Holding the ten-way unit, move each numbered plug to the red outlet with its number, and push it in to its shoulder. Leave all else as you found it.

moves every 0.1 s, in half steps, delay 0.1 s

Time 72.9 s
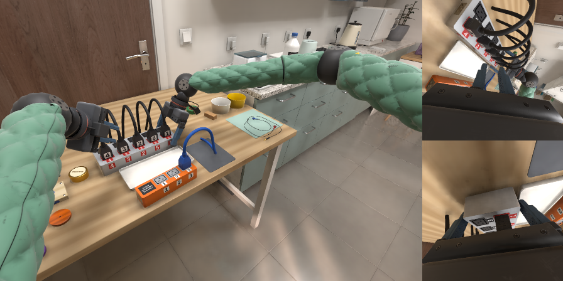C536 R459621421461586468564500423100e603543419 L435586375518568571517427566044e485545223

L501494499499500499526
hold
hold
hold
hold
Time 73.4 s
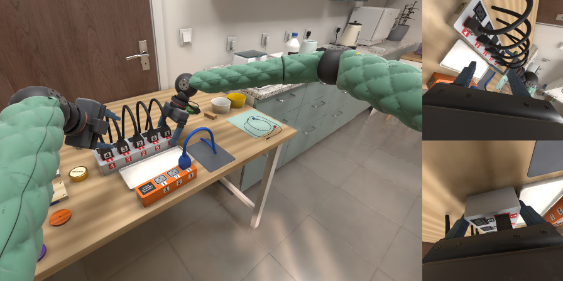C536 R459621421461586468564500423100e603543419 L434586375518568571516427566070e486545224

R510496507500502500500
R519496517
R533496532501504499500
R544496541503506497500
R550496546501506499500 L506496497
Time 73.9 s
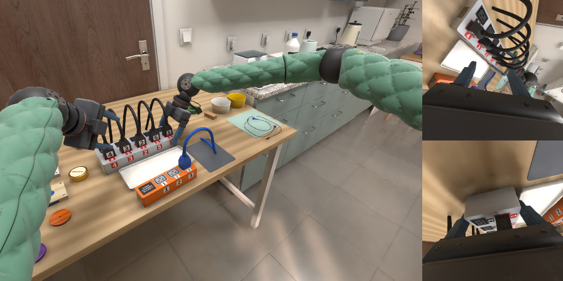C536 R462621424461586468563500423099e607541419 L434586375518568571516427566070e486545224

R549496542
R550496541 L502496496
R547496538501506499500
R545496535 L503496497
